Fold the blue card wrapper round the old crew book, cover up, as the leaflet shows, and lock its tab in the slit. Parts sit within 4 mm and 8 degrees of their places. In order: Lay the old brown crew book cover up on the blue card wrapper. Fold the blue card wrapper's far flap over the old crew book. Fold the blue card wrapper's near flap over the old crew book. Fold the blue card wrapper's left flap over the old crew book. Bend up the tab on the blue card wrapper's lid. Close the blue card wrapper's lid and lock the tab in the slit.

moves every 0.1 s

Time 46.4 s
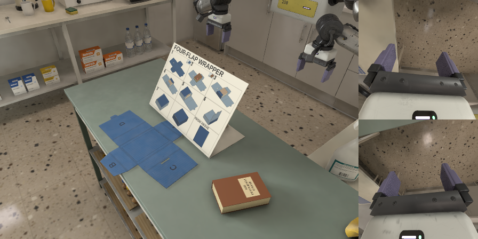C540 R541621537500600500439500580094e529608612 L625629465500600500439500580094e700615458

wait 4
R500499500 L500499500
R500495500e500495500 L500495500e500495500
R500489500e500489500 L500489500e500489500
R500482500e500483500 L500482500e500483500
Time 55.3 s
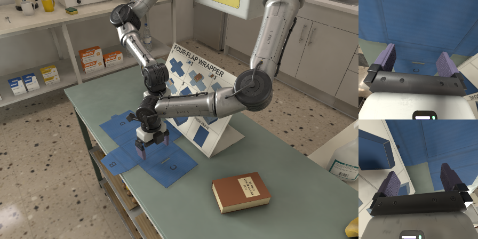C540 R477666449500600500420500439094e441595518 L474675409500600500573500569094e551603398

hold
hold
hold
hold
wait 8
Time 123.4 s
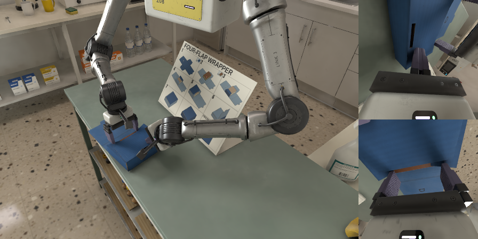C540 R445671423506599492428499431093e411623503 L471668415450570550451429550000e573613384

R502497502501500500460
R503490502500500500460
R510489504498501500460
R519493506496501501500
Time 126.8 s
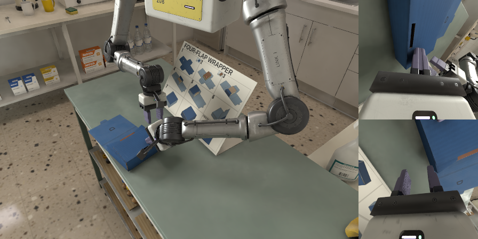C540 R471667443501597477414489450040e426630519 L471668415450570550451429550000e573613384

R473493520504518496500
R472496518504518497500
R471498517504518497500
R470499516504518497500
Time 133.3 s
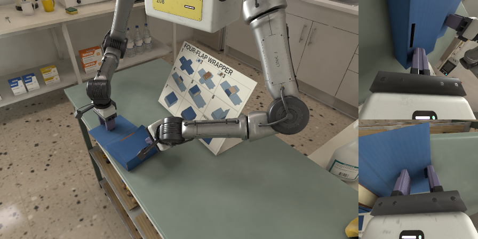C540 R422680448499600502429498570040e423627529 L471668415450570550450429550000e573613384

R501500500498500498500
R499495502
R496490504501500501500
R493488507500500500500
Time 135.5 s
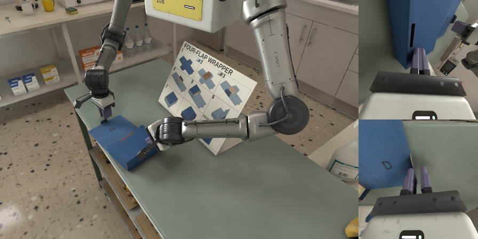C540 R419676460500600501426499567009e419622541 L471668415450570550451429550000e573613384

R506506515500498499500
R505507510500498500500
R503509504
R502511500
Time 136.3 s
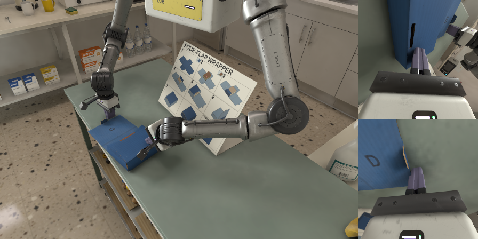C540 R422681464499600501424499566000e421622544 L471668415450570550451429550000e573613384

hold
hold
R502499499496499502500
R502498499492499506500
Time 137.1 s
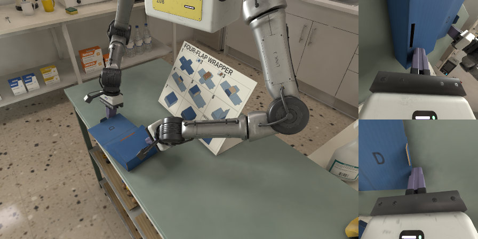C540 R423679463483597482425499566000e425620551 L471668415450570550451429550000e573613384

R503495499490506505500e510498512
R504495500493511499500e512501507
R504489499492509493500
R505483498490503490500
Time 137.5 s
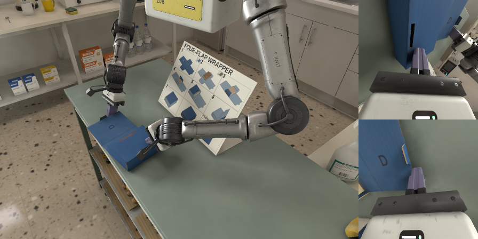C540 R424676462480594472433507573000e429619556 L471668415450570551451429550000e573613384

R504488498492501492500
R502496499
hold
hold
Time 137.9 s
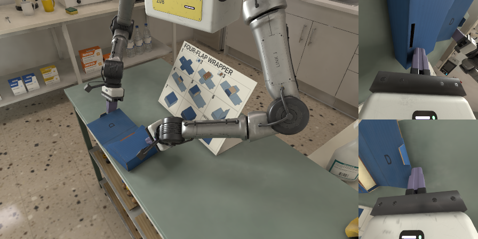C540 R424673462486593466434517573000e427617558 L471668415450570550451429550000e573613384

R504490497494500495500
R507479494488500489500
R509474492486500487500
R511472490486500488500
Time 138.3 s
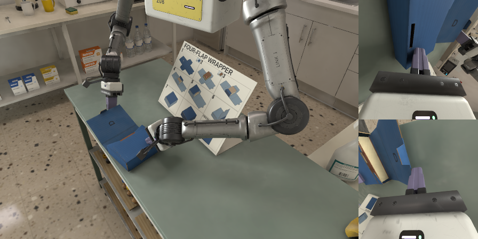C540 R426666460497588453437535570000e425613562 L471668415450570550451429550000e573613384

R515470487486500488500
R518470483487499488500
R521472479491498488500
R525475475495496489500
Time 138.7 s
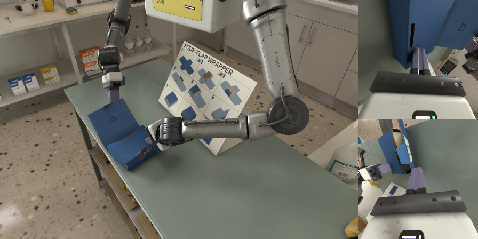C540 R434653453513578439445557561000e423612562 L471668415450570550451429550000e573613384

R527480472501493490500
R528487472506490491500
R529493471507489492500
R530499471507489493500
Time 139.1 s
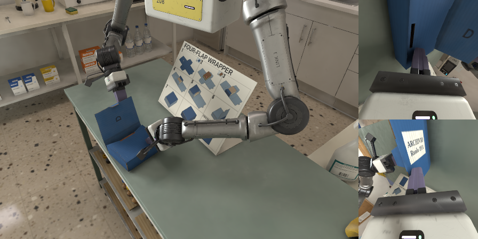C540 R446647440531578446445561557000e421621546 L471668415450570550451429550000e573613384

R529505472507490493500
R525509475507491493500
R521513479
R518514483
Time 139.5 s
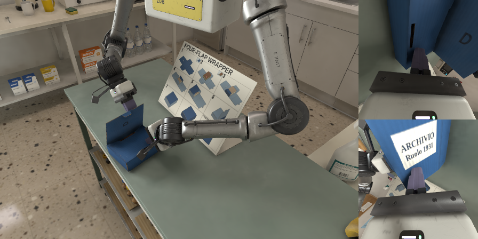C540 R457650429544579457444561556000e423628528 L471668415450570551451429550000e573613384

R516515486
R514515487
R512515488
R510514490
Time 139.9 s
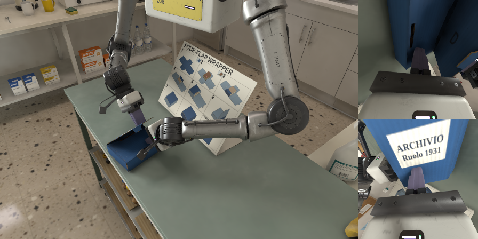C540 R464657423544579457444561556000e429630523 L471668415450570550451429550000e573613384

R508511493
R506509495
R504505497
hold
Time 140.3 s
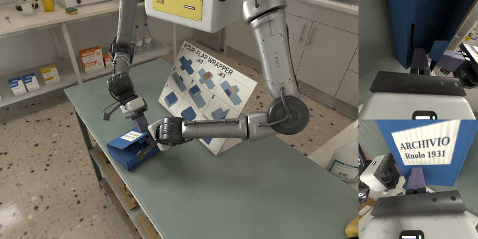C540 R466661420544579457444561556000e432632520 L471668415450570550451429550000e573613384

hold
hold
L501499501
L503494500500499499500
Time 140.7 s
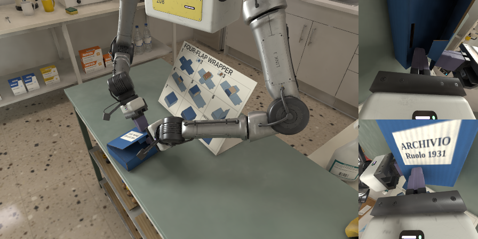C540 R466661420544579457444561556000e432632520 L471668415450570550450429550000e573613384

L509490494
R500501500 L515490485
R501503499 L516498474
R502506498 L512509468
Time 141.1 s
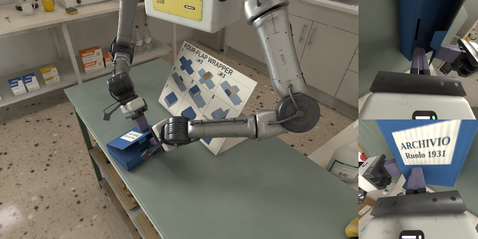C540 R466661420544579457444561556000e432632520 L477665409450571550450429550000e578609381

R503506498 L502519471
R503505497 L491524479
R502505498 L484519490
R502504498 L483511498
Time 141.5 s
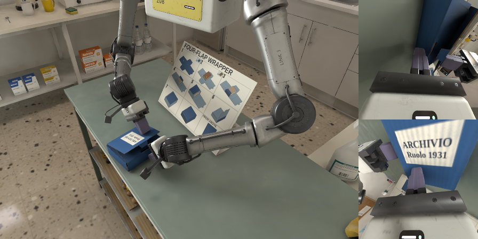C540 R467663420544579457444561556000e433632520 L474673400450570550450429549000e573611381

R501504498 L488506503
R500505499 L493502505
L497500503
hold
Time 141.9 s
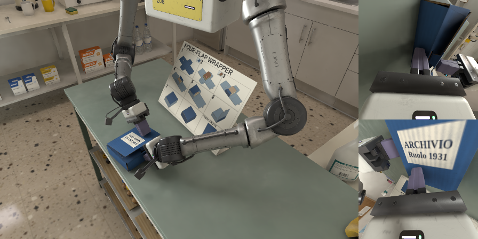C540 R468665419544579457444561556000e433632519 L470674401450571550450429550000e570612382

hold
hold
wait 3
R499502500
R500503499
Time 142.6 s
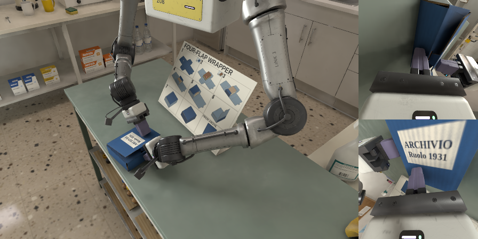C540 R468665419544579457444561556000e433632519 L470674401450571550450429550000e570612382

R500504499
R500503500 L498500501
R500503500
R499503500 L498500502
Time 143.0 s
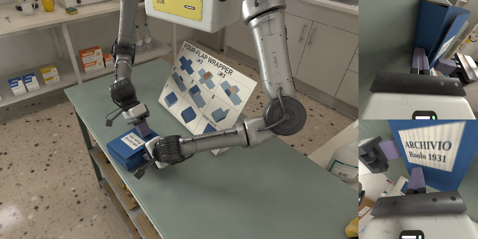C540 R468666419544579457444561556000e434632519 L470674401450571550450429550000e569612382

R500503500
R500503500
R500503500 L500501500
R500503500
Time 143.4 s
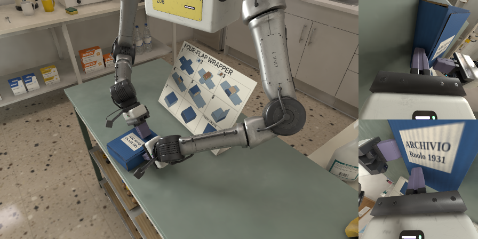C540 R468667419544579457444561556000e434632519 L470674401450571550450429550000e569613382

R500503501
R500504501
R500505501 L500500500
hold
hold
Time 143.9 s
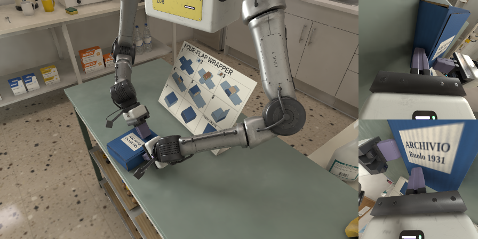C540 R468668419544579457444562555000e434632519 L470675401450571550450429550000e569613382

R499500501
R499496501
R500495501
R500495500 L500500500
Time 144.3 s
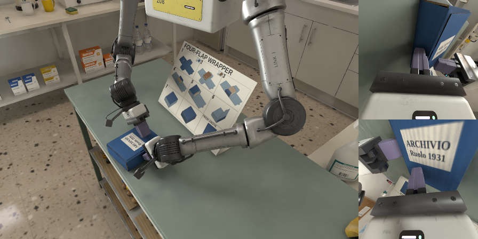C540 R468666419544579457444561556000e434632519 L470675401450571550450429550000e569613382

R500497499
hold
hold
hold
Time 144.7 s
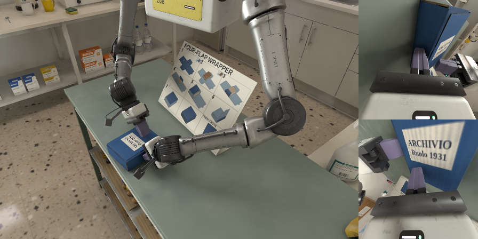C540 R468666419544579457444561556000e433632519 L470675401450571550450429550000e569613382

R496490504503500503500 L505492495496500496500
R491480509506500506540 L510483490492500493540
R483474516508500507540 L513474486491500491540e509480481
R477473523508500508540 L515469485491500491540e509478481
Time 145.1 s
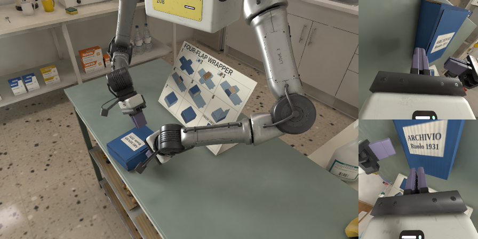C540 R462657424537586464439551561008e430631519 L475666397458581542443441557000e572607377

R472474528508500508540 L515466485491500491540
R471476529508500507540 L515465485492500491540
R470479529508500507540 L514464485492500491540
R470481529508499508540 L513465486491500491540
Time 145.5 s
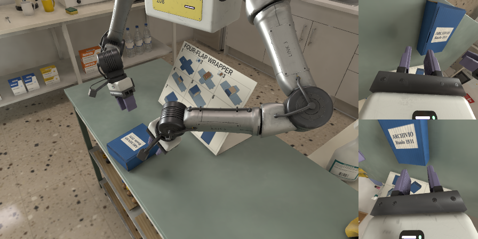C540 R450647436527593474434537566044e420627524 L481651390469590530436457563036e576598370

R475485526508499508540 L511472489491500491540
R482490519507500507540 L509481492492500492540
R490495510505500504536 L505490496495500495540
L501496499499500498535
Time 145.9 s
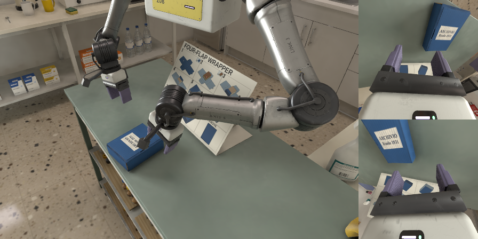C540 R443643443519597482431526568080e414623526 L484643387478595521432469567072e575594366

hold
hold
hold
hold
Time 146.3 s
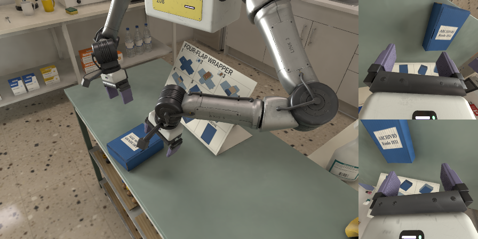C540 R443643443519597483431526568094e414623526 L484643387478595521432469566094e575594366

hold
R501500500
hold
hold
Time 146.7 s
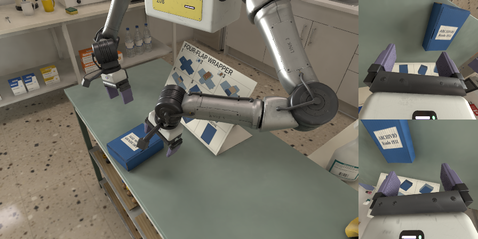C540 R443643443519597482431526568094e414624526 L484643387478595522432469566094e575594366

hold
hold
hold
hold
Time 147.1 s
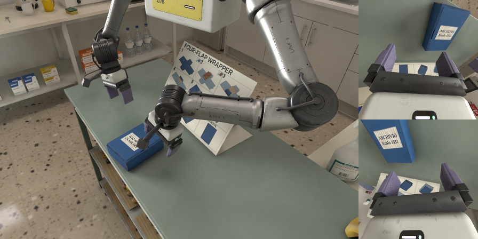C540 R443643443519597483431526568094e414624526 L484643387478595522432469566094e575594366

done
